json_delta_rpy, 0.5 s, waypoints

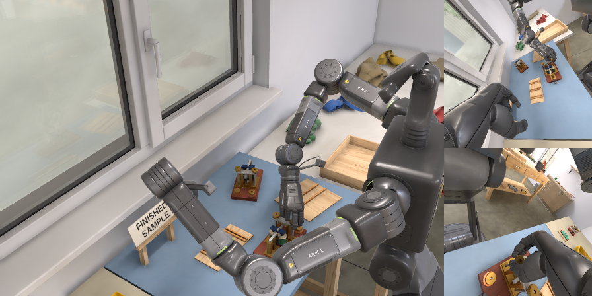R 294 10 94, 0 -1 -100, -50 87 -1, 8, tips 21 38 122, 23 57 123, 6 64 125, -10 40 61, -21 40 55. L 448 378 345, 0 -1 -100, -26 97 -1, 17, tips 15 -24 124, 15 -69 126, 7 -43 74, -10 -40 66, -21 -40 59. Base. Camera -117 1156 1167, 43 -72 -54, -87 -49 -4

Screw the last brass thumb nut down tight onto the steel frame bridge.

{"right": {"position": {"x": 3.5, "y": 2.0, "z": 2.0}, "rotation": {"roll": 0.6, "pitch": 0.0, "yaw": -24.2}, "grip": 0.00, "thumb": {"thumb_x": -4.7, "thumb_y": -2.4, "thumb_z": 0.8}, "index": {"index_x": -0.4, "index_y": 3.1, "index_z": 1.3}, "middle": {"middle_x": 0.4, "middle_y": -5.7, "middle_z": -1.9}, "ring": {"ring_x": 0.0, "ring_y": 0.9, "ring_z": -3.7}, "little": {"little_x": -0.3, "little_y": 0.9, "little_z": -3.3}}, "left": {"position": {"x": 0.9, "y": 1.1, "z": -1.5}, "rotation": {"roll": -0.1, "pitch": -0.1, "yaw": -0.6}, "grip": 0.18, "thumb": {"thumb_x": 0.1, "thumb_y": 0.1, "thumb_z": 0.0}, "index": {"index_x": -0.1, "index_y": 0.2, "index_z": -0.1}, "middle": {"middle_x": -0.1, "middle_y": -0.2, "middle_z": -0.6}, "ring": {"ring_x": -0.1, "ring_y": -0.2, "ring_z": -0.4}, "little": {"little_x": 0.3, "little_y": 0.0, "little_z": 0.0}}, "base": {"forward": 0.0, "left": -0.1, "turn_left": 0.0}}
